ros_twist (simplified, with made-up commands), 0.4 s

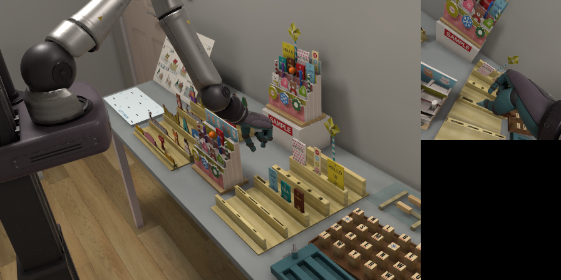R 555 39 181, 3 0 -100, 100 8 3, 8, tips 15 31 124, 15 63 126, 7 44 74, -10 39 65, -22 40 58. Base. Camera 81 -1037 917, 25 82 -51, 92 -36 -13

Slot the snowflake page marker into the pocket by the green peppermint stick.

twist: {linear: {x: 0.033, y: -0.071, z: -0.083}, angular: {x: 0.00, y: -0.04, z: 0.02}}
gripper: {position: 0.008}
thumb: {thumb_x: 0.000, thumb_y: 0.000, thumb_z: 0.000}
index: {index_x: 0.000, index_y: 0.000, index_z: 0.000}
middle: {middle_x: 0.000, middle_y: 0.000, middle_z: 0.000}
ring: {ring_x: 0.000, ring_y: 0.002, ring_z: 0.001}
little: {little_x: 0.001, little_y: -0.003, little_z: 0.004}
cmd_vel: {linear: {x: 0.000, y: 0.000}, angular: {z: 0.000}}
